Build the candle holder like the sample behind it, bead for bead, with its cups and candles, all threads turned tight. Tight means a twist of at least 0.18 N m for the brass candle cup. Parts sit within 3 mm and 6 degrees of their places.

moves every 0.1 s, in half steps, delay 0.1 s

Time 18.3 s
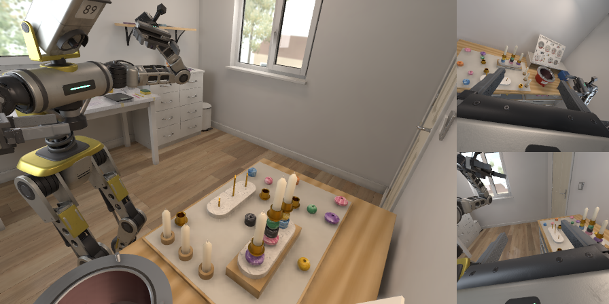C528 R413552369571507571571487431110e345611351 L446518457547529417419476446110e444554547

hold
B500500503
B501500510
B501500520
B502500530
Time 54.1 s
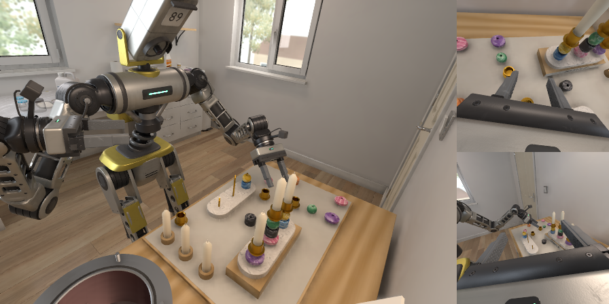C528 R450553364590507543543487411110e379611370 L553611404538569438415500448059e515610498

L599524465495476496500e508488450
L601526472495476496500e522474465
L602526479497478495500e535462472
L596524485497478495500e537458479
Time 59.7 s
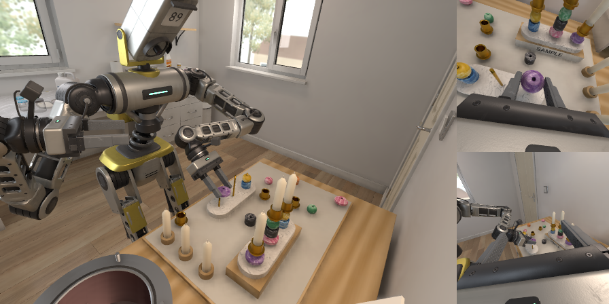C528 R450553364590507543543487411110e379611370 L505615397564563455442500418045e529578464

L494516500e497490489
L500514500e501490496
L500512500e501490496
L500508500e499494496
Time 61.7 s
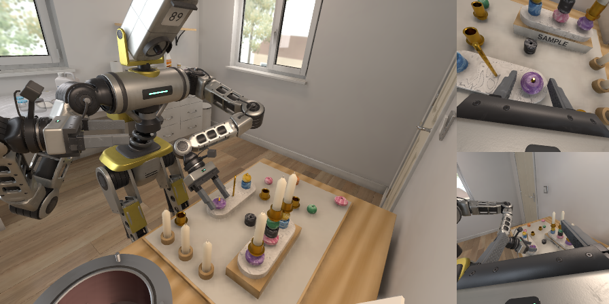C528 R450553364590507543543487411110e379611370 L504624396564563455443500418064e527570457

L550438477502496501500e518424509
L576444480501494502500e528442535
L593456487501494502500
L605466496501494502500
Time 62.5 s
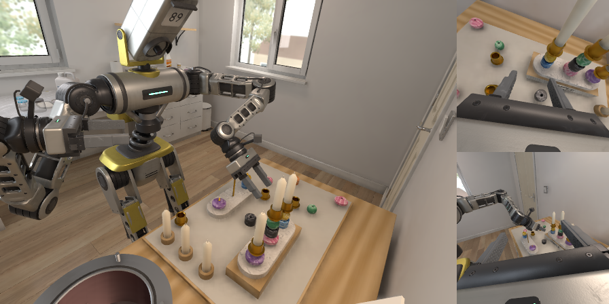C528 R450552364590507543543487411110e379611370 L539608393565566461449500414064e538550472

L605500525499494502500e514494554
L606506530e512500553
L606506530502496501500e508502544
L605510534501494502500e506506537
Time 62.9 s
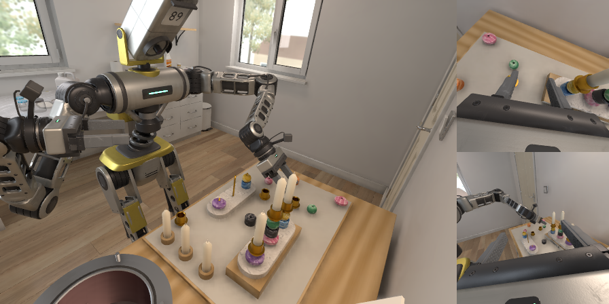C528 R450552364590507543543487411110e379611370 L563608398565567464452500412059e541548484

L602514535501494502500e504504530
L602516537499494502500
L600518536499494502500
L600522536501496502500
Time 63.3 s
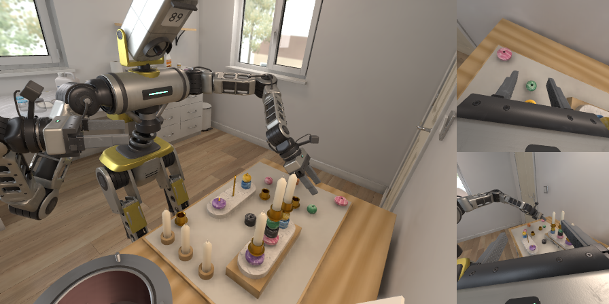C528 R450553364590507543543487411110e379611370 L585611406566568467456500410059e542550491

L597526538502496501500
L591528538500494500500
L580528535e501518490
L558526524502496501500e498512485
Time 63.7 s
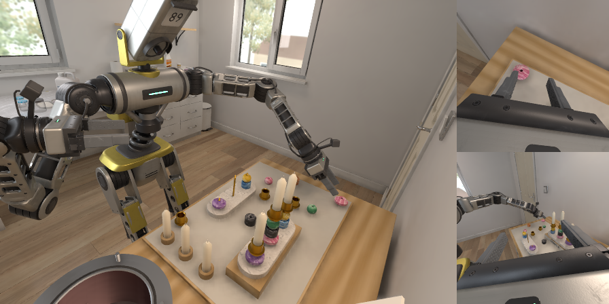C528 R450552364590507543543487411110e379611370 L605617414566569470459500409059e542554492

L537522515
L517514505
L506506502
hold
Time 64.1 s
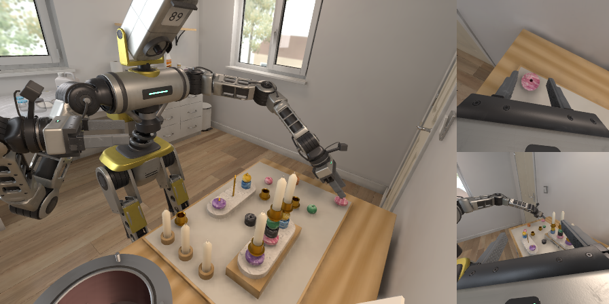C528 R450553364590507543543487411110e379611370 L612621416566569472460500408059e542556490

hold
L502514499499500502500
L507530498
L507540496
L507542496
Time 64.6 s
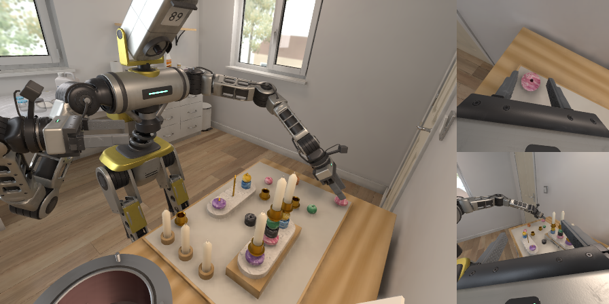C528 R450553364590507543543487411110e379611370 L613624416566570472460500408059e541558488

L507534496
L505522497
L502512499
hold
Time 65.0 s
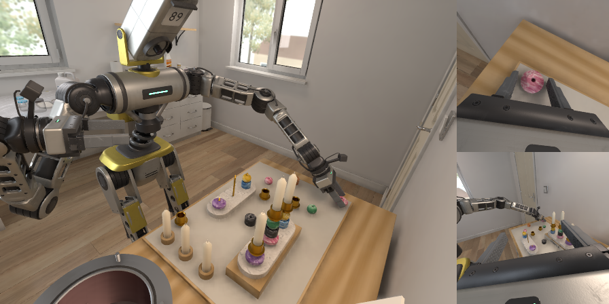C528 R450553364590507543543487411110e379611370 L615631415566570471460500408059e540563485

hold
L500500500500500500460
L500500500500500500460
L500500500500500500460
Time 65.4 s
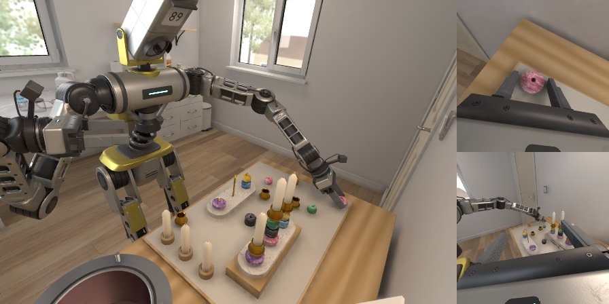C528 R450553364590507543543487411110e379611370 L615632415566570471460500408054e540564484

L500500500500500500490
L498498499500500500490
L494486500500500500490
L484470500500502500500
L459458497500506500500
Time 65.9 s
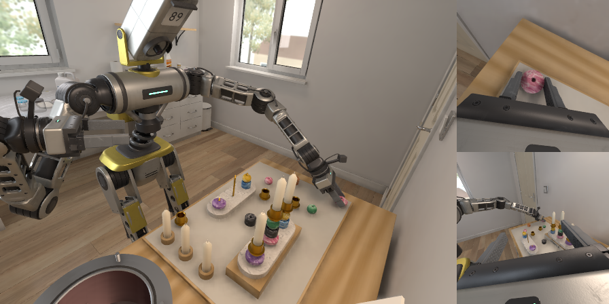C528 R450553364590507543543487411110e379611370 L614631415566570472460500408044e540563485

L431458495500506500500
L412460496500506500500e505460547
Re500500500 L402462495500508500500
L398466494500508500500
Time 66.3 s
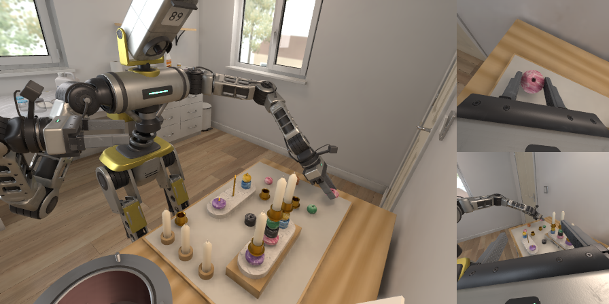C528 R450552364590507543544487411110e379611371 L601622415565570469457500410044e542556494

L396472494500508500500e501482527
Re500496500 L394470493500508500500e500478516
L393472495499508502500e499482510
L395474496499508502500e499488504
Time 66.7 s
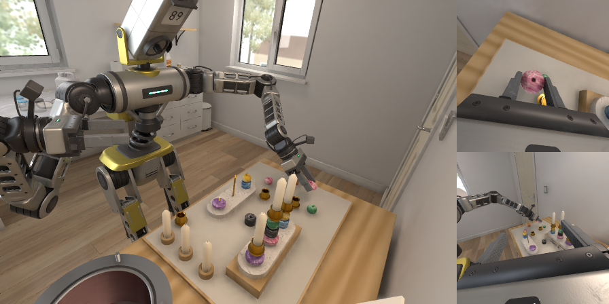C528 R450552364590507543544487411110e379611371 L579615414563569465451500413044e542551500

L396472494500508500500e500486494
L394474493500508500500
L394474491500508500500
L394478493502508501500
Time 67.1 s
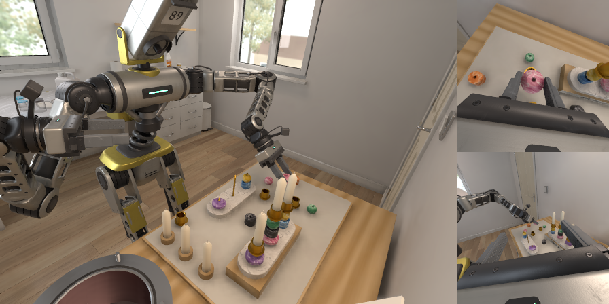C528 R450552364590507543544487411110e379611371 L556609413561569461446499416044e542548500

L394476493500508500500e499488460
L402476495500506500500e496488453
L414480497502506501500e495490453
L435484496e497490460
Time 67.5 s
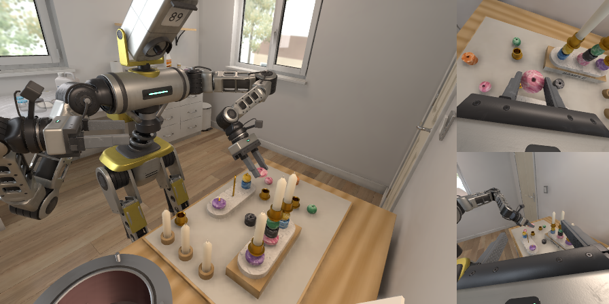C528 R450553364590507543543487411110e379611370 L534604412558569458442500419044e542547492

L455490496500504500500
L478496498
L492502500
hold
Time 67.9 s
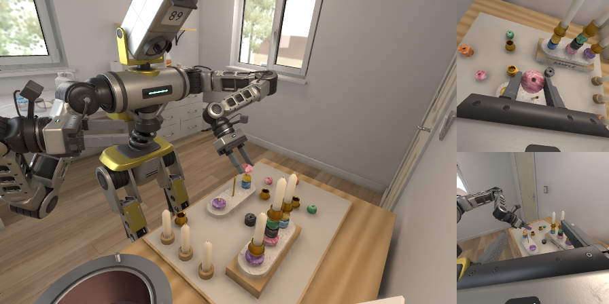C528 R450553364590507543543487411110e379611371 L524602411557569456439500421044e541545485

hold
L482500499
L463502500
L459508499
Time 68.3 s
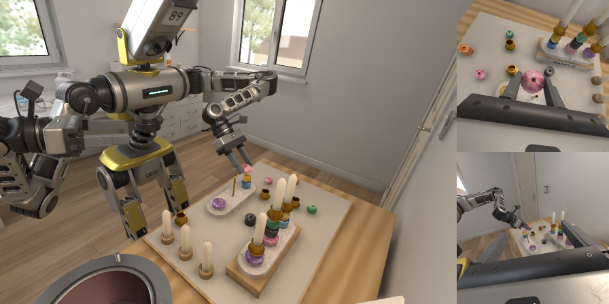C528 R450553364590507543543487411110e379611371 L522602411557570456439500421044e541546484

L469516500
L485518502
L496514501
L500514500
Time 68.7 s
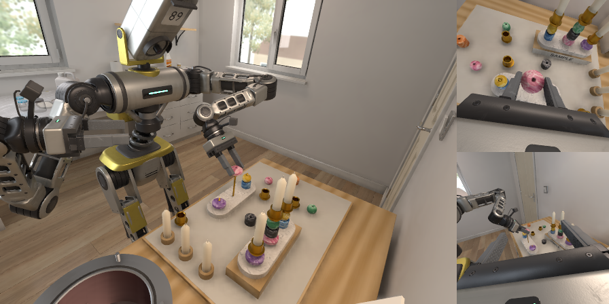C528 R450553364590507543543487411110e379611371 L516605411557569456439500421044e540548478

L500514500
L500508500
hold
L500500500
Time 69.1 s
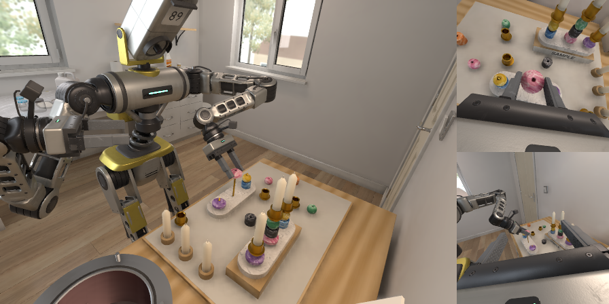C528 R450553364590507543543487411110e379611371 L515607411557569456439500421044e539550478

hold
L500504500
L500518500
L500536500e498516491
L500550500e496524491
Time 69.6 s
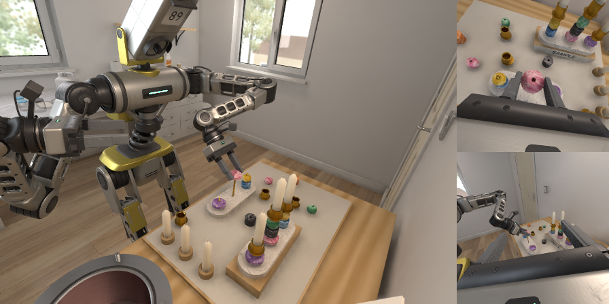C528 R450553364590507543543487411110e379611371 L515610411557569456439500421044e539551477

R502502501499500502460 L500556500e498532493
R515514504498504508460 L500558500e496534493
R533528509496510513460 L500556500e497532495
R551542512495514519472 L499542502e497526497
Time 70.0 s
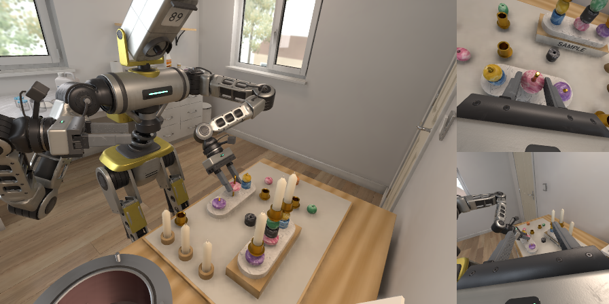C528 R452554365591511541542488410069e379611370 L516622411557569456439500421044e539557476

R562552515495516524500 L499528502e497518497
R568556517496518528500 L500516500
R571558520496520528500 L500506500500500500520
R575558521496520528500
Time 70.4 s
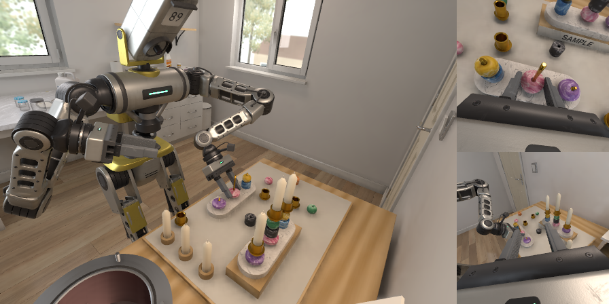C528 R466566368591529529533492406049e377609369 L516627411557569456439500420044e538561475

R578560520496520528500e535482464
R578560520498520529500e557488466
R579560522500520529500e576494474 L500496500
R579560522501522527500e590498484 L502480499
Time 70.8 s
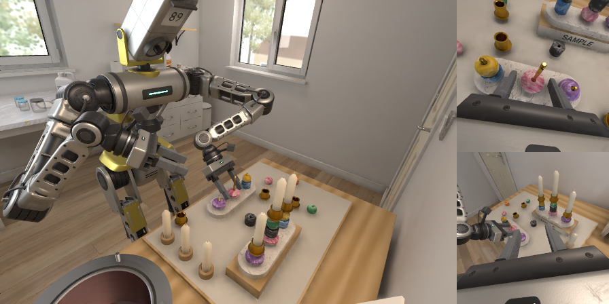C528 R482579373586548516521496402049e384606362 L516627411557569456439500421064e538562475

R577560522501522527500e599502497 L511460499
R575560521500522529500e602504508 L532444497499498502500
R575560523501520527500 L555438495501498502500
R576562525501514519500 L579448491501498502500
